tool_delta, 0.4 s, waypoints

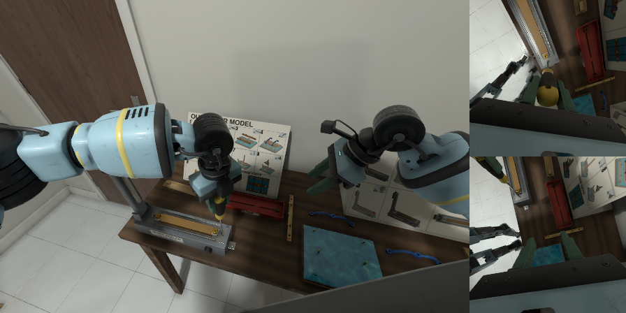R 204 371 326, -44 88 15, 30 -1 95, 50. L -41 411 287, 1 100 -1, 79 0 61, 33. Base. Head -10 41. Camera 642, 0 66 75, 100 0 0

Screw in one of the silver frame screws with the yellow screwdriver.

R500500500500500500510 L500501505500500448467 B500500500 E500500
